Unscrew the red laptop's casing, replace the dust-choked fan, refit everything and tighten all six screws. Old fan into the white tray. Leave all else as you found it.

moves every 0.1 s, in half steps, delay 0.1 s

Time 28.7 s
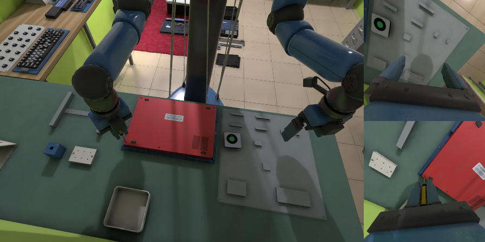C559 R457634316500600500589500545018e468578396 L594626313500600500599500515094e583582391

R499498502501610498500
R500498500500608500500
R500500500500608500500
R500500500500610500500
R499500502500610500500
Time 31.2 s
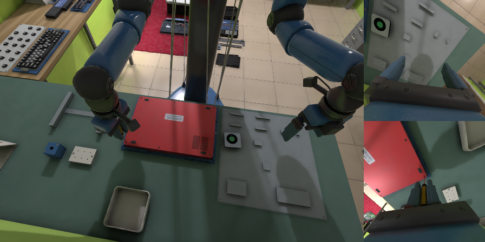C559 R457635317500600499480499402018e468578396 L595626313500600500599500515094e583582391

R498504499500388500500
R498504499500390500500
R500504500500390500500
R500504500500388500500
R500504500500388500500
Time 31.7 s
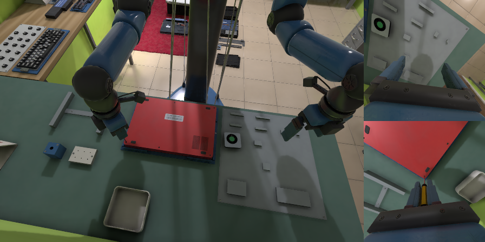C559 R457635317500600500574500433018e468578396 L595626313500600500599500515094e583582391

R500504500500388500500
R500504500500388500500
R500504500500388500500
R500504500500388500500
R500504500500388500500
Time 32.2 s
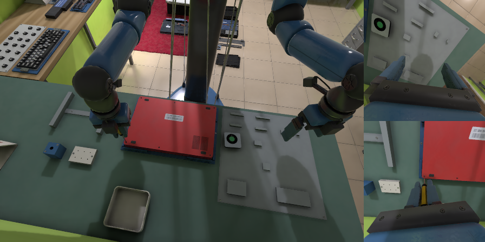C559 R457635317500600500595500530018e468578396 L595626313500600500599500515094e583582391

R500504500500388500500
R500504500500388500500
R500504500500388500500
R500504500501388498500
R500504500501388498500
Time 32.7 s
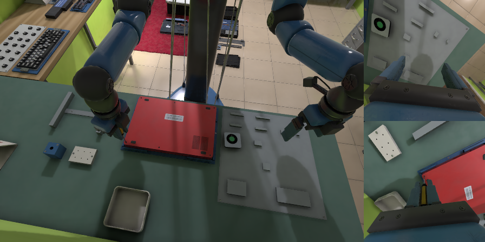C559 R457635317500600500521500598018e468578395 L595626313500600500599500515094e583582391

R500504500498390499500
R501504503498388499500
R499504502500388500500
R500504500500388500500
R500504500500396500500
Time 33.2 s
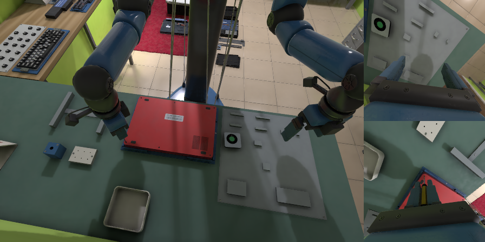C559 R457635317500600500427500568018e468578396 L595626313500600500599500515094e583582391

R499504502500434500500
hold
hold
hold
R500498500
R500494500500506500500
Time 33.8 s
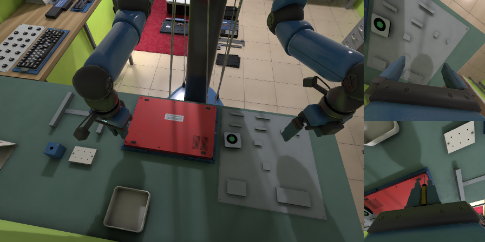C559 R457635317500600499406500535018e468578396 L595626313500600500599500515094e583582391

R500494500500544500500
R501498503500586500500
R502500501500604500500
R500500500500608500500
R500498500500610500500
